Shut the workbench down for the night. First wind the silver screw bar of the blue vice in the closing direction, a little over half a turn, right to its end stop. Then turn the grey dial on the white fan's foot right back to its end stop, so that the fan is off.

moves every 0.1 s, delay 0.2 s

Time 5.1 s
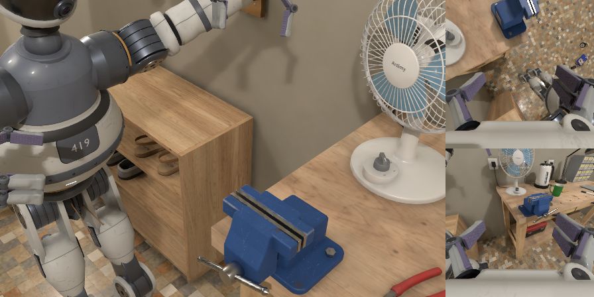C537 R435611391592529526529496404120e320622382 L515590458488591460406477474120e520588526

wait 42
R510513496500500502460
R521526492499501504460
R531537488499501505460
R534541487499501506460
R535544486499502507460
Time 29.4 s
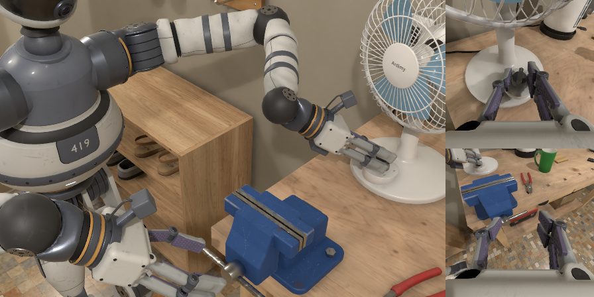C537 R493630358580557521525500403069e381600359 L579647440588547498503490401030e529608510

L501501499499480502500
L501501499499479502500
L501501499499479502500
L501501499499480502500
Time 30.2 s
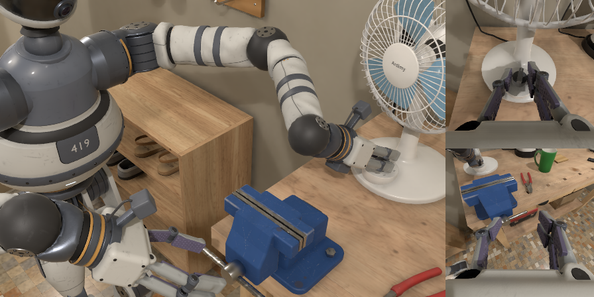C537 R493630358580557521525500403069e381601359 L579647439572553545558490419030e526608481

hold
hold
hold
hold
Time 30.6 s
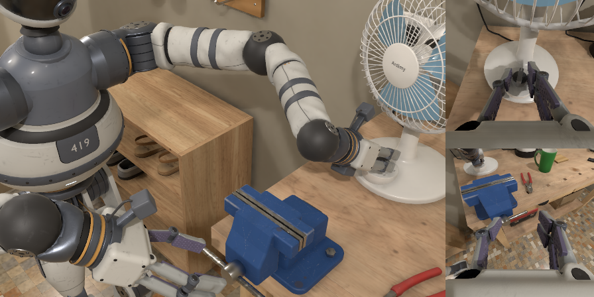C537 R493630358580557521525500403069e381600359 L579647439569553550563490423030e523608475

hold
hold
hold
hold
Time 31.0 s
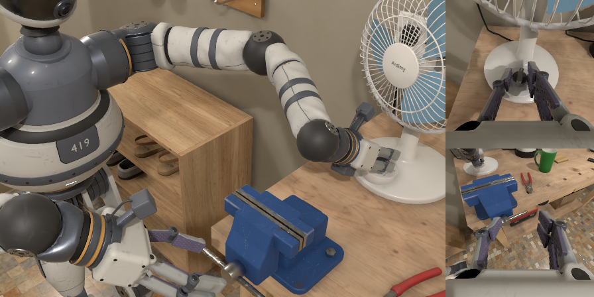C537 R493630358580557521525500403069e381600359 L579647439569553550563490423030e523608475

L500500500
hold
hold
hold
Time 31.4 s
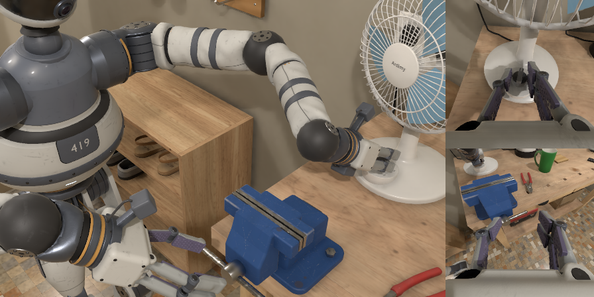C537 R493630358580557521525500403069e381600359 L579647439569553550563490423030e523608475

L500500500500500500512
hold
hold
hold
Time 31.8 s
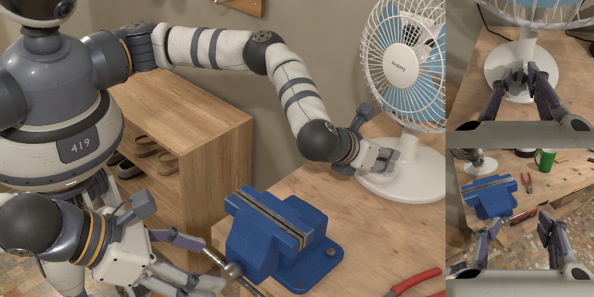C537 R493629358580557521525500403069e380600359 L579647439569553550563490423030e523608476

hold
hold
hold
hold
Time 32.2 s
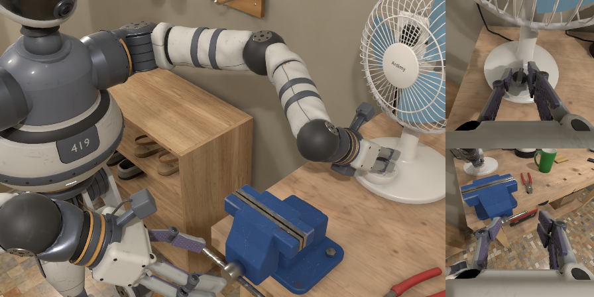C537 R493629358580557521525500403069e380600359 L579647439569553550563490423030e523608475

hold
hold
L496499498
L485495490501503502500e497490496
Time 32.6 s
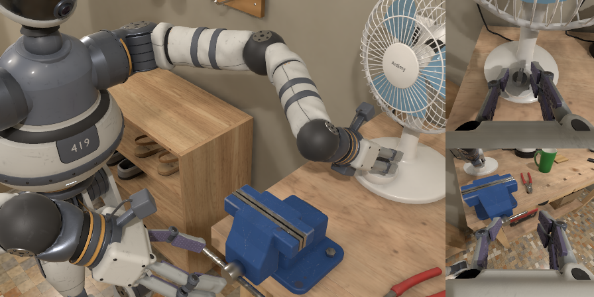C537 R493629358580557521525500403069e380600359 L579647439569553550563490423042e523608476

L473491481501506503528e493480492
L464485476502508505500e489471489
L460482476503509506500e485467488
L462483479503509506500e484468488
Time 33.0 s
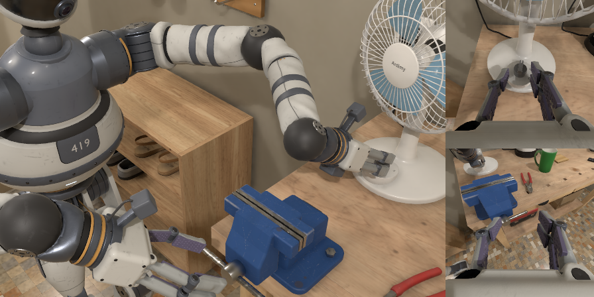C537 R493629358580557521525500403069e381601359 L572644434570554546559492420042e522605474

L469485483502507505500e485473490
L482492490e490485493
hold
hold
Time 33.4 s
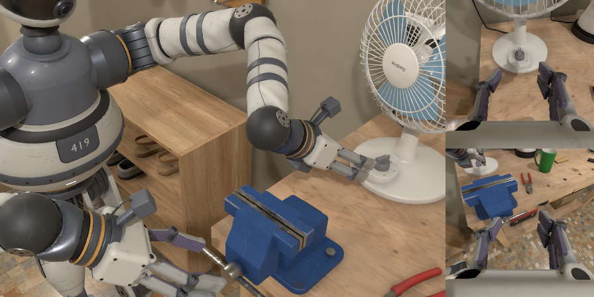C537 R493630358580557521525500403069e381600359 L558638427571557540550499413070e516592470

L500501501501500500500
hold
hold
hold
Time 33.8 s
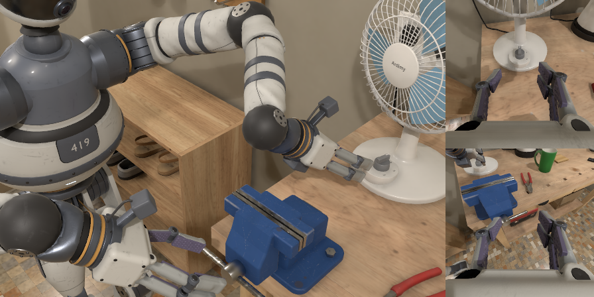C537 R493630358580557521525500403069e381600359 L558638427571557541550500413070e515591469

hold
hold
hold
hold
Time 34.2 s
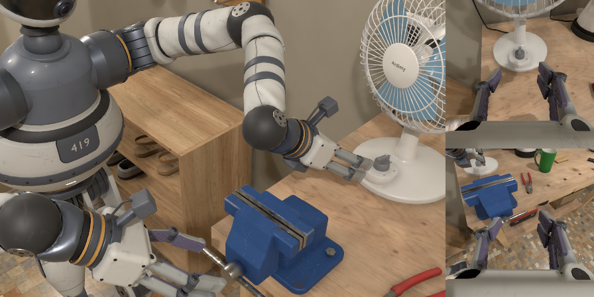C537 R493629358580557521525500403069e381600359 L558638427571557541550500413070e515591469

hold
hold
hold
hold
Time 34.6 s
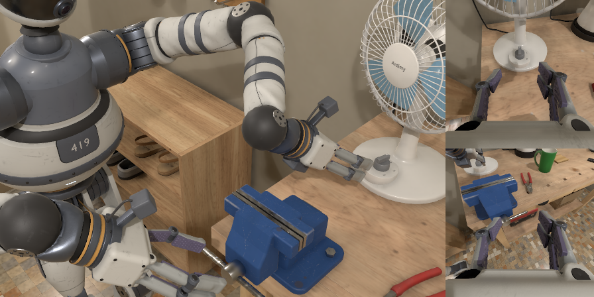C537 R493629358580557521525500403069e381600359 L558638427571557541550500413070e515591469

hold
hold
hold
hold
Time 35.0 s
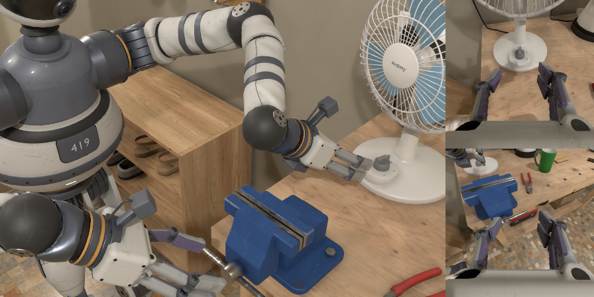C537 R493630358580557521525500403069e381600359 L558638427571557541550500413070e515591469

hold
hold
hold
hold
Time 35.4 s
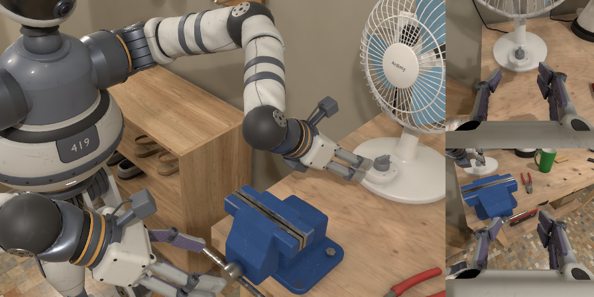C537 R493630358580557521525500403069e381600359 L558638427571557541550500413070e515591469

hold
hold
hold
hold
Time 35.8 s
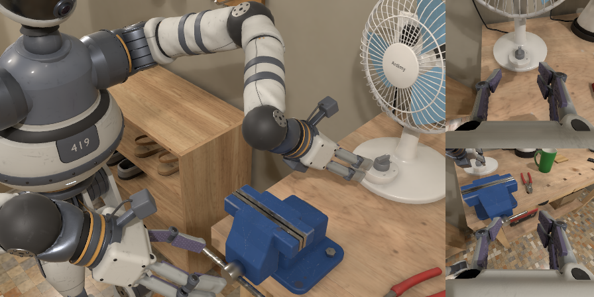C537 R493630358580557521525500403069e381600359 L558638427571557541550500413070e515591469

hold
hold
hold
hold
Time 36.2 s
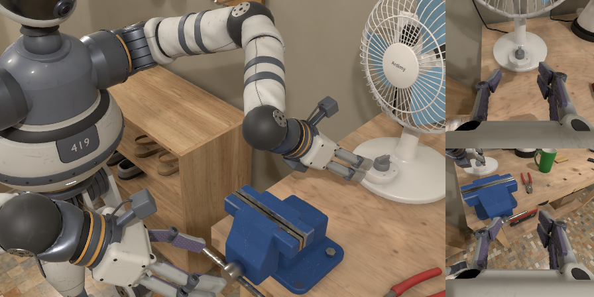C537 R493630358580557521525500403069e381600359 L558638427571557541550500413070e515591469

done
